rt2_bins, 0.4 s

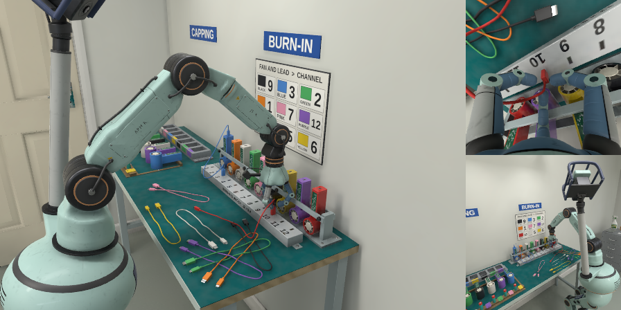R 517 -44 67, -1 -5 -100, 87 50 -3, 24, tips 0 -20 133, 17 10 133, -17 10 133. Base. Camera -131 -939 683, 45 81 -37, 87 -49 -1

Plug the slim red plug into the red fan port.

0 105 140 168 128 128 132 213 128 128 128 128 128 128 128 128 128 128 128 128
